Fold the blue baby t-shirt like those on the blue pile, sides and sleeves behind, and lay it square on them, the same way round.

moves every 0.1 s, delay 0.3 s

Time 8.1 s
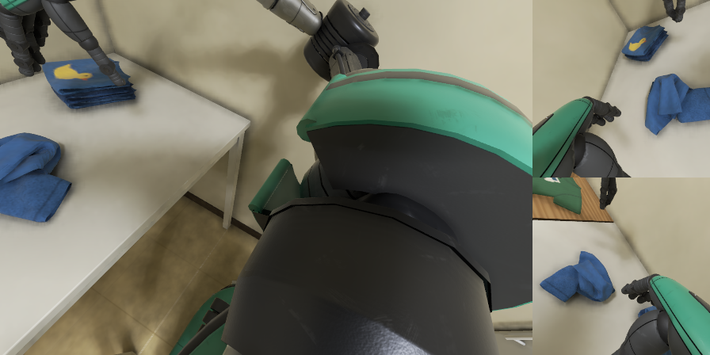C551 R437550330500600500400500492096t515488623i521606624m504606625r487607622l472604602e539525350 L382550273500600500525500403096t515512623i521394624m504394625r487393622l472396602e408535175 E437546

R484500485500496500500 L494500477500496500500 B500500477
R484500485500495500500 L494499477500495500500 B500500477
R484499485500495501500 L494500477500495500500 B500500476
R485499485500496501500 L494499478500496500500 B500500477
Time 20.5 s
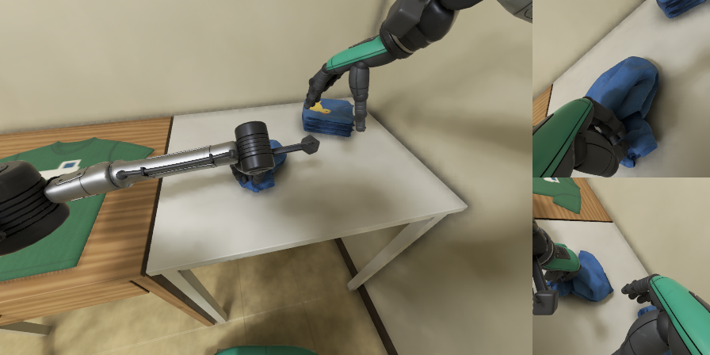C548 R536551340500600500432500574096t515488623i521606624m504606625r487607622l472604602e614524269 L496597336500600500522500402000t516452619i519439625m504442624r488444622l472442609e419554287 E500534

Lt502475485i495523491m501508497r500502500l500502500
hold
Lr500502500l500502500
L500501499t501474484m500509496
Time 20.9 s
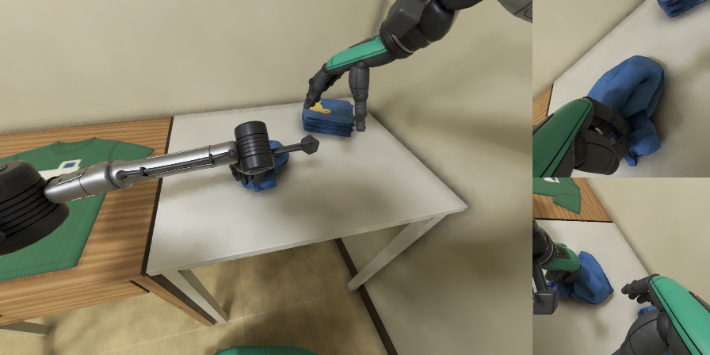C548 R536551340500600500432500574096t515488623i521606624m504606625r487607622l472604602e614524269 L496597336500600500522500403000t519451620i529441625m504444624r488445622l472443609e419554287 E500534

Lr500501500
Lr500501500l500501500
hold
hold
L500495500
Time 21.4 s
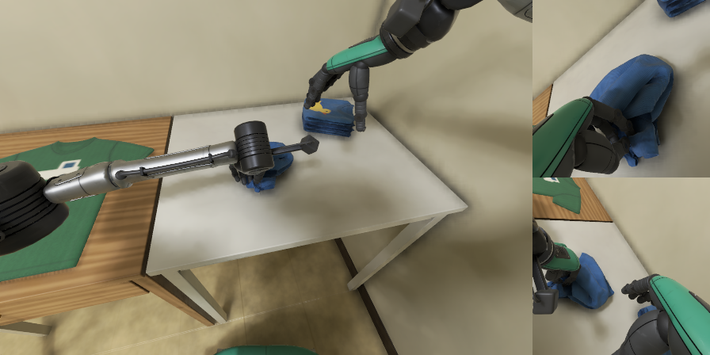C548 R536551340500600500432500574096t515488623i521606624m504606625r487607622l472604602e614524269 L496597336500600500522500403000t519450620i531443625m504445624r488448622l472446609e419554287 E500534

L499491501
L499487501i489520491
L499486501t502476485m501509496r500501500l500501500
L499486501i489520491
L498486502i491522491
